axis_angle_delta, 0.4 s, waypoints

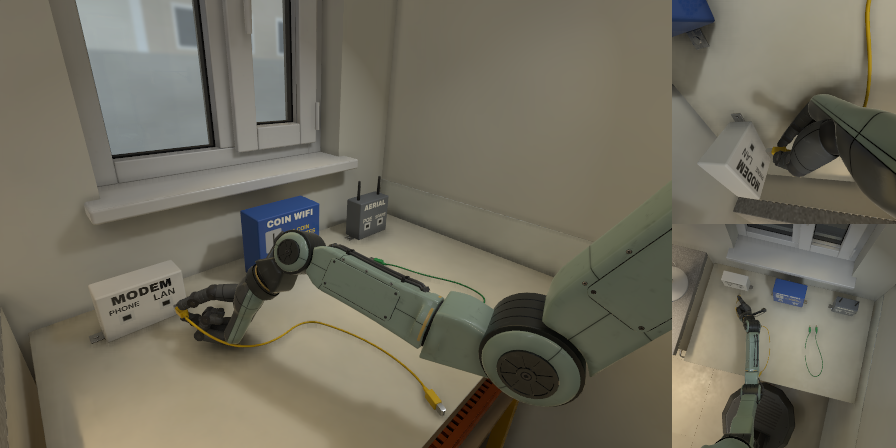R 685 382 54, 59 80 -10, -12 -4 -99, 0, tips 19 42 148, 22 68 150, 8 54 75, -14 52 68. Base. Camera 102 434 472, 77 -49 -40, -53 -85 3

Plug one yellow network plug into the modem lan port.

position: 1.5 1.0 -0.8; rotation: 0.12 0.75 -0.65 4.8; gripper: 0.1; thumb: 0.2 1.7 -0.6; index: 0.3 -1.8 -0.7; middle: 0.0 0.0 0.0; ring: 0.0 0.0 0.0
base: 0.0 0.0 0.0
